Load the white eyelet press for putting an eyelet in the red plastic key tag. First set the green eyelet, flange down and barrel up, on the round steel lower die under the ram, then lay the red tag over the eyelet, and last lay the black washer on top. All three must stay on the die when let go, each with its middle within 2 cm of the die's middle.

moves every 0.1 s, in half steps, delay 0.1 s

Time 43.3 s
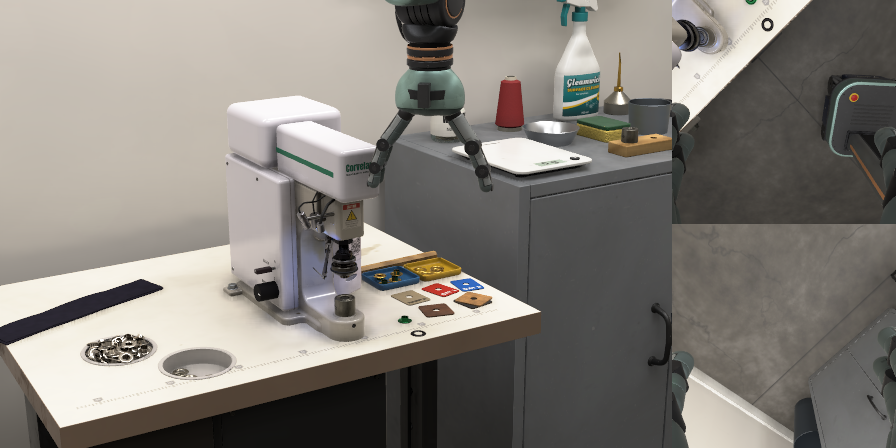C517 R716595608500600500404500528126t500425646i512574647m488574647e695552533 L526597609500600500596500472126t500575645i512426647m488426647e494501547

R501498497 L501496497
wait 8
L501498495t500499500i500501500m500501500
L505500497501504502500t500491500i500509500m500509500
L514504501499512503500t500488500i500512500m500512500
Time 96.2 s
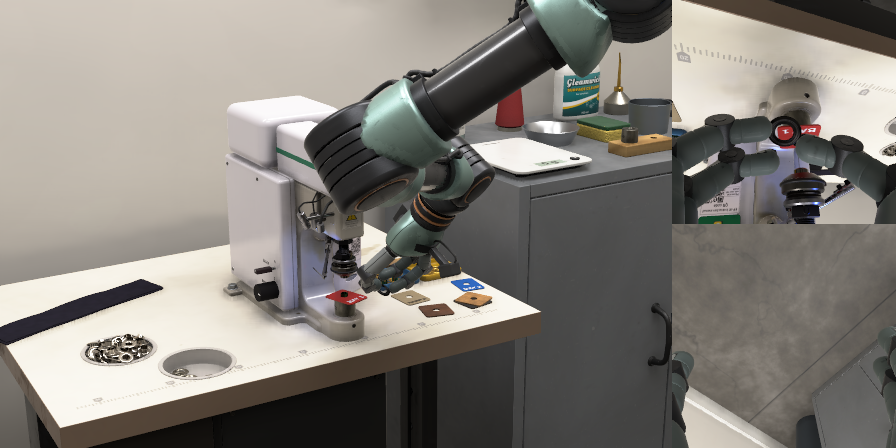C517 R716639608500600500404500528126t500425646i512574647m488574647e695597533 L509641627453580538431494428012t500516630i512484632m488490629e503571535

L490492494509486504500
L494496497506490503500
L496498500
L497498499501498502500
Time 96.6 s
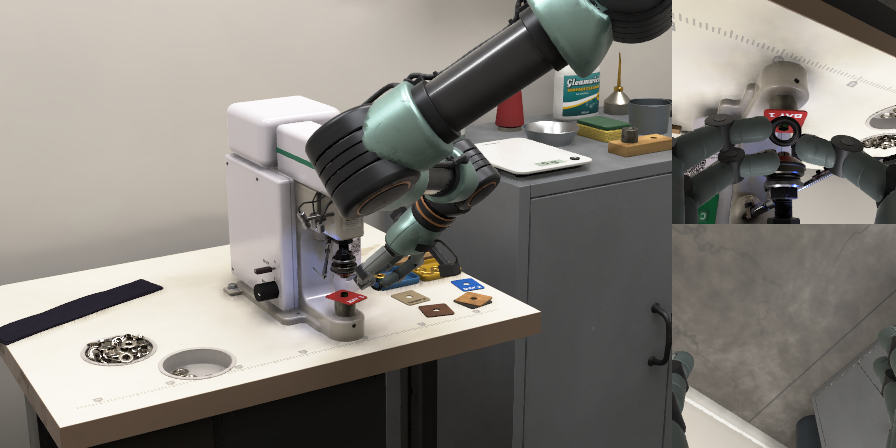C517 R716639608500600500404500528126t500425646i512574647m488574647e695597533 L507639626448576538437497422012t500516630i512484632m488490629e504573535

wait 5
L502496499
hold
L502498499t500496499i500507496
hold
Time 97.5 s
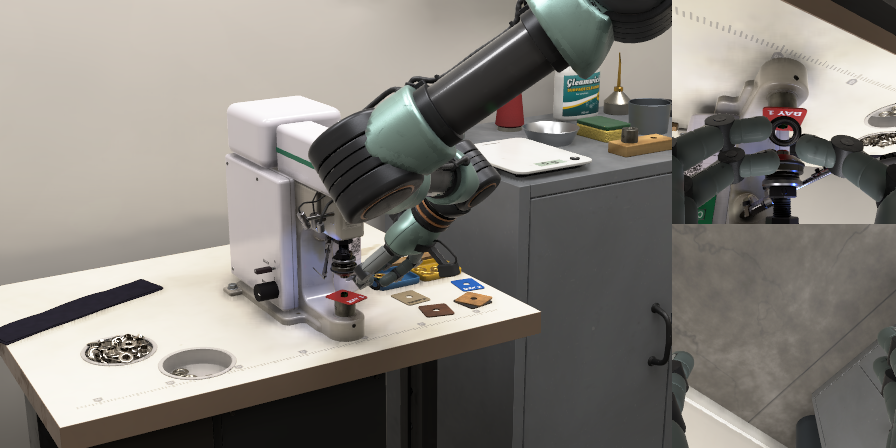C517 R716639608500600500404500528126t500425646i512574647m488574647e695597533 L507639626447576538438496421012t500516630i512484631m488490629e505574535

hold
L499500505
L495506512
L490510519
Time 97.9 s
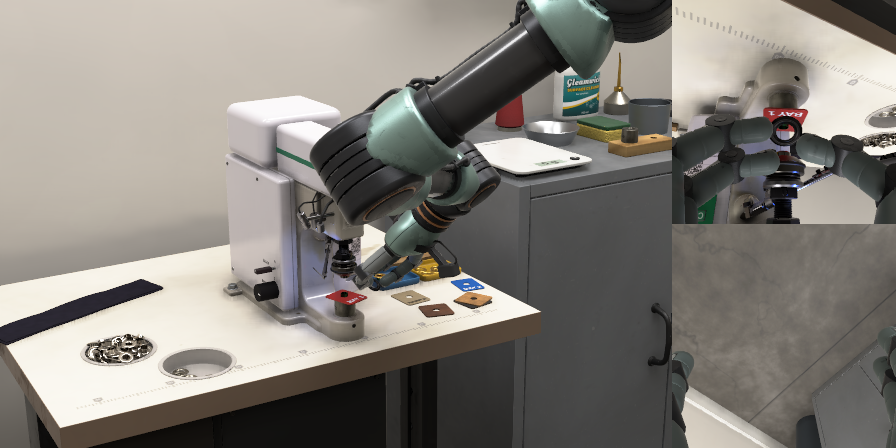C517 R716639608500600500404500528126t500425646i512574647m488574647e695597533 L506640628447576538438497421012t500517631i512485631m488490629e506576535

L486510524501500502500
L480508525
L476508523503500501500
L474506515
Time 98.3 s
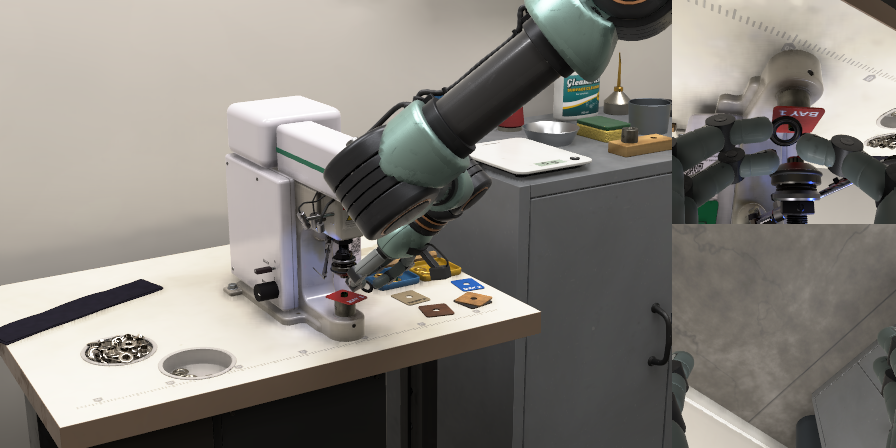C517 R716639608500600500404500528126t500425646i512574647m488574647e695597533 L503643633447575538438496421012t500517631i512485631m488490629e509579537

L476502507
L479498500
L483498498
L487498498
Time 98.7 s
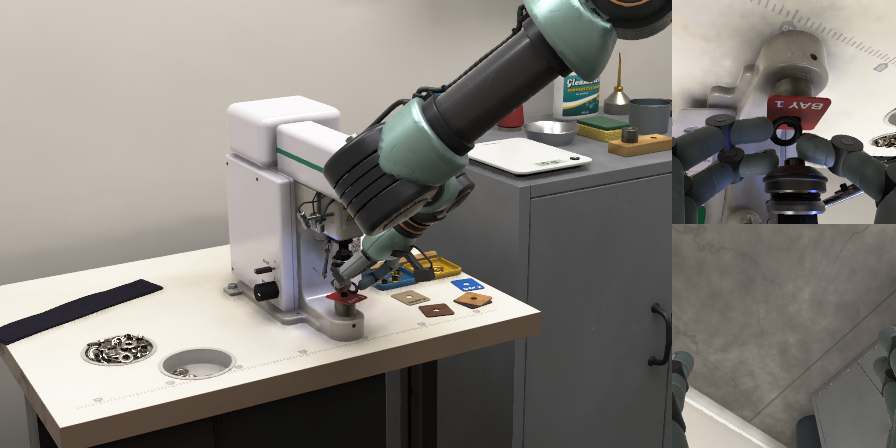C517 R716639608500600500404500528126t500425646i512574647m488574647e695597533 L498644635447575539438497421013t500517631i512485631m488489630e508578538

L491498496
hold
L500498496
L501500497
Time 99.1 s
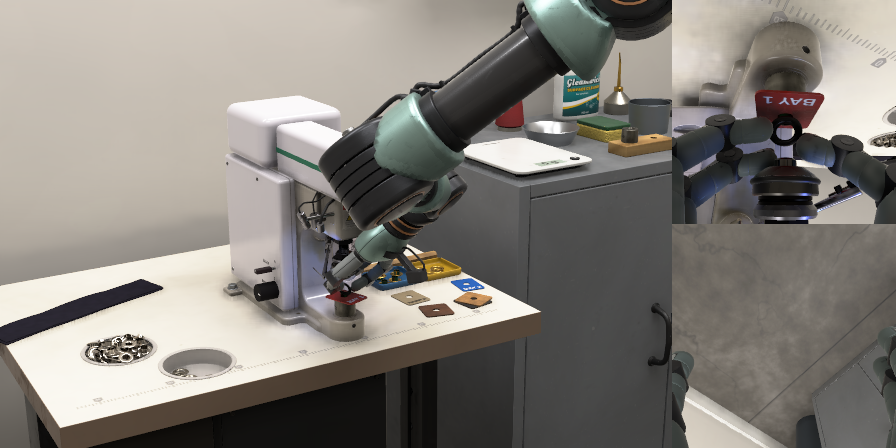C517 R716639608500600500404500528126t500425646i512574647m488574647e695597533 L496644635447575539438497421013t500517631i512485631m488489630e507577538

hold
hold
hold
L503498498
Lt500495497i500505498
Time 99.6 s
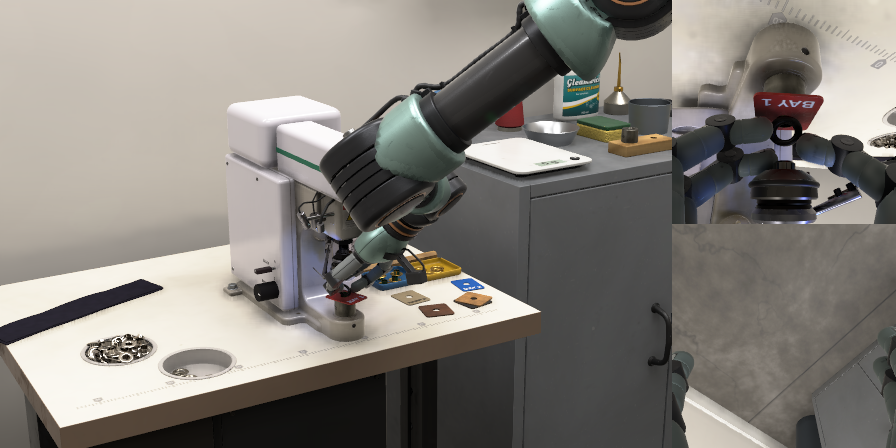C517 R716639608500600500404500528126t500425646i512574647m488574647e695597533 L496645635447575539438497421013t500517631i512485631m488489630e507577538

hold
L501498497498500501500
hold
hold
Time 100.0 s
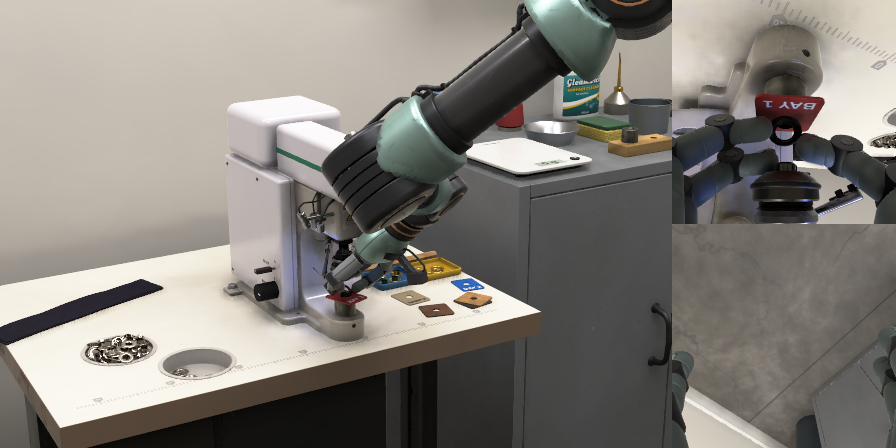C517 R716639608500600500404500528126t500425646i512574647m488574647e695597533 L496645635447575538438496421012t500516631i512484631m488489630e508577538

hold
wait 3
Lt500498499i500503499
Lt500501500i500501500
Lt500502500i500498500m500498500
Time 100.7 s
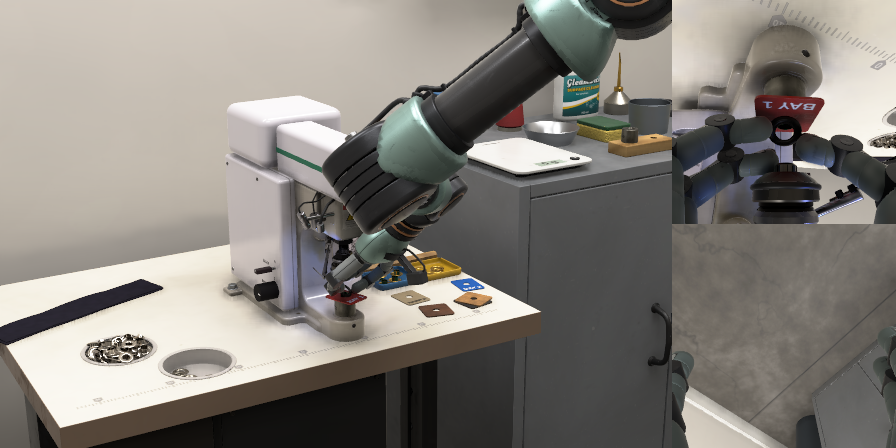C517 R716639608500600500404500528126t500425646i512574647m488574647e695597533 L496645635446575538438496421013t500516631i512484631m488489630e508578538

Lt500503500i500497500m500497500
Lt500503500m500496500
Lm500495500
Lt500500499i500500499
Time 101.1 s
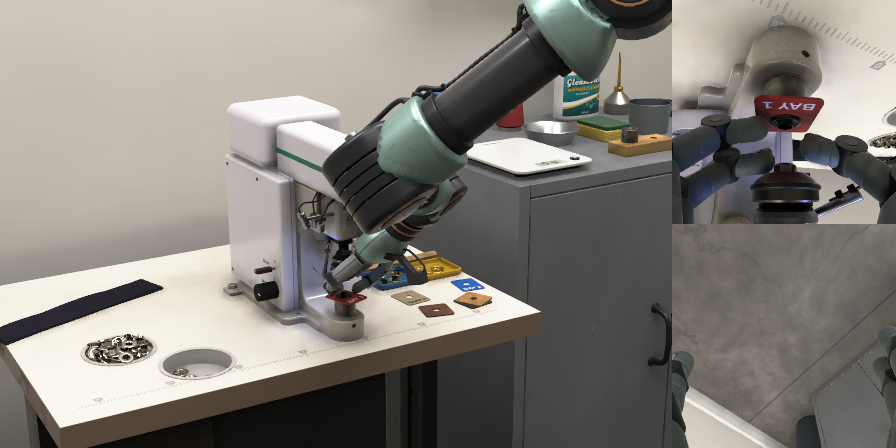C517 R716639608500600500404500528126t500425646i512574647m488574647e695597533 L496645635446575538438496421019t500520631i512482631m488486630e508578538

Lm500497501
hold
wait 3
L502494496t500508500i500492500m500491500
L503492494t500515502i500483503m500483503
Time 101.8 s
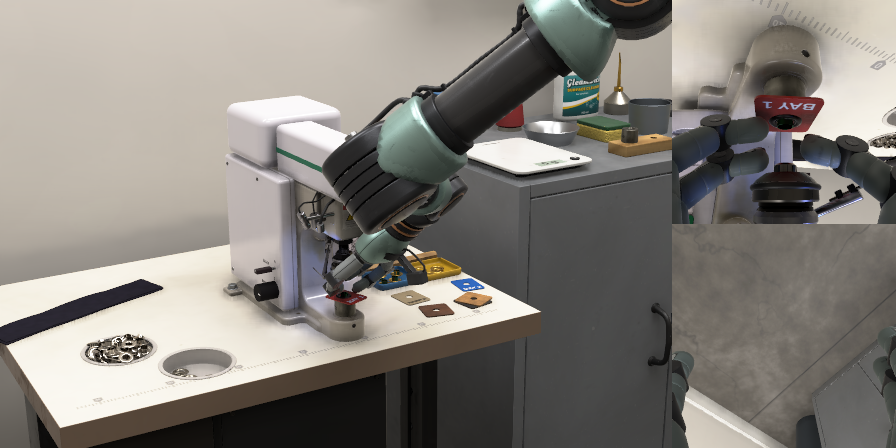C517 R716639608500600500404500528126t500425646i512574647m488574647e695597533 L497645635446575538438496421023t500521630i512481631m488481631e508577538

L508494491t500516504i500483505m500483505
L514494488
L522494483
L530492476
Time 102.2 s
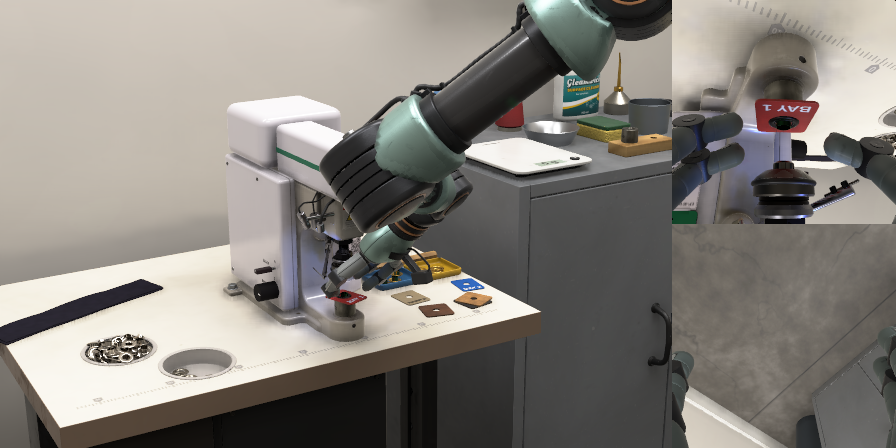C517 R716639608500600500404500528126t500425646i512574647m488574647e695597533 L499644632446575538438496421055t500536633i512465635m488465636e507577537

L537490468
L544484464
L549478461t500500501
L551474460
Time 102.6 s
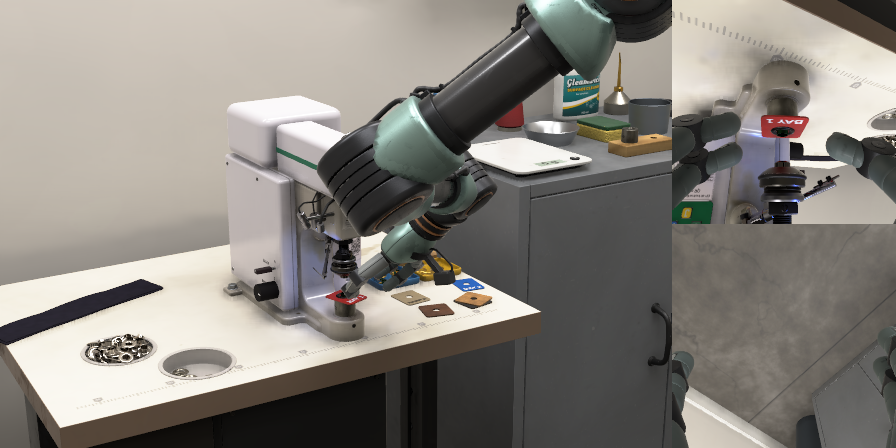C517 R716639608500600500404500528126t500425646i512574647m488574647e695597533 L507642627446575538438496421055t500537634i512464635m488464636e507577534

L547472462
L542474465
L534478471
L523484480
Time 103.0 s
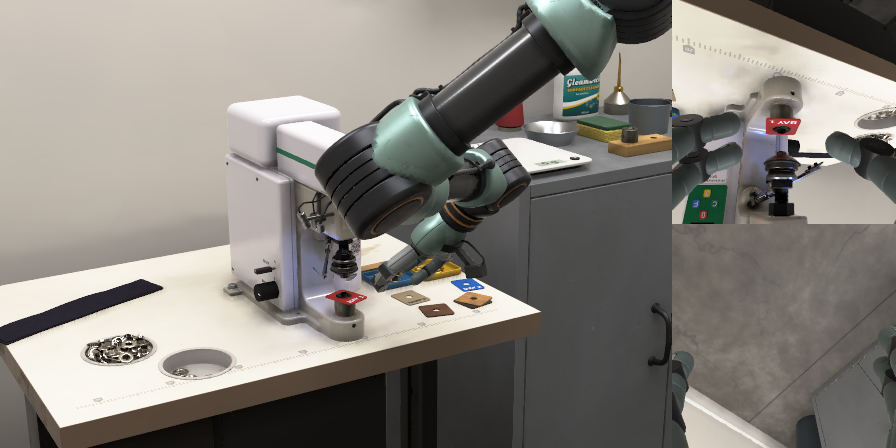C517 R716639608500600500404500528126t500425646i512574647m488574647e695597533 L517636619446575538438496421055t500536635i512464635m488464636e506577530

L512492489t500501500
L504496495
hold
hold
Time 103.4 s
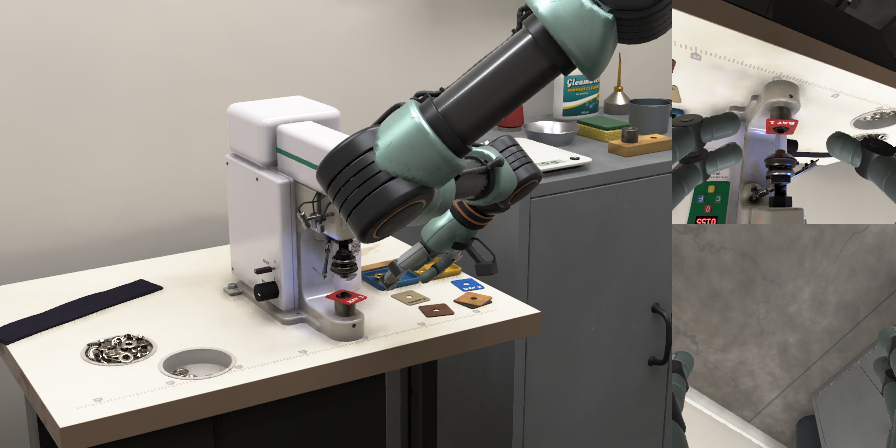C517 R716639608500600500404500528126t500425646i512574647m488574647e695597533 L518635617446575538438496421056t500537635i512464635m488464636e507577529

hold
hold
hold
hold
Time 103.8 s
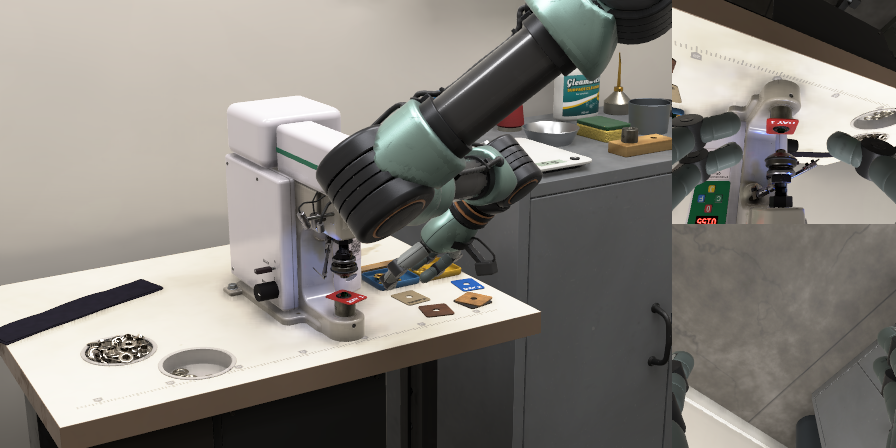C517 R716639608500600500404500528126t500425646i512574647m488574647e695597533 L518635617446575538438496421056t500537635i512464635m488464636e507577529

hold
hold
hold
hold
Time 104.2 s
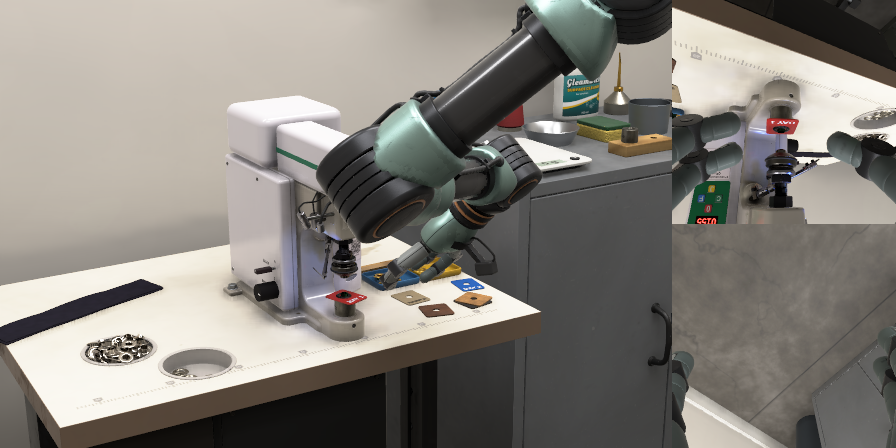C517 R716639608500600500404500528126t500425646i512574647m488574647e695597533 L518635617446575538438496421056t500537635i512464635m488464636e507577529

done
